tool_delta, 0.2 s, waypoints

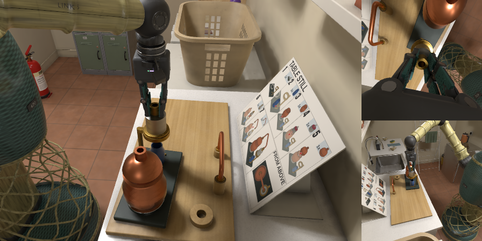R -64 408 568, 0 100 0, -100 0 2, 23. Camera 647, 0 63 78, 100 -1 0

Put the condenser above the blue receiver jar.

R500500500500500500521
